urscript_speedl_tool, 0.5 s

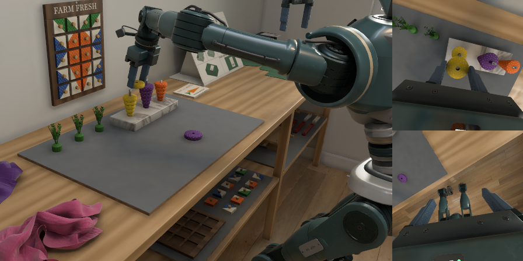R 341 223 1355, 0 100 0, 74 0 67, 110. L -161 402 1210, -22 97 12, 48 0 88, 51. Base. Camera 1366, 3 42 91, 100 -6 0

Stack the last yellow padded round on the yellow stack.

speedl(in_tool([0.000, 0.000, 0.000, 0.00, 0.00, 0.00]), a=5) # right
rq_move(0) # right
speedl(in_tool([0.043, 0.003, 0.015, 0.00, -0.01, 0.00]), a=5) # left
rq_move(160) # left
set_base([0.000, 0.000, 0.000])
